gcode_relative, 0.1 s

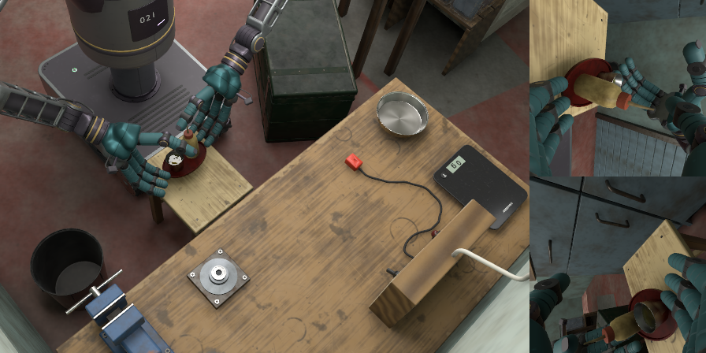R 550 -233 588, 75 50 -44, -24 -42 -88, 167, tips 0 -99 232, 37 96 235, 0 96 235, -37 94 235. L 474 -90 574, 19 -87 -46, 9 -45 89, 167, tips 0 99 232, 37 -95 235, 0 -97 235, -37 -96 234. Camera 1295 -738 2173, -29 39 -87, 69 72 9

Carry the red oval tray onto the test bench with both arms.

T1 G91 G1 X0.2 Y0.2 Z19.3 A0.0 B0.0 C0.0 S166.3
T2 G91 G1 X0.9 Y-0.2 Z19.0 A-0.1 B0.1 C0.3 S152.1
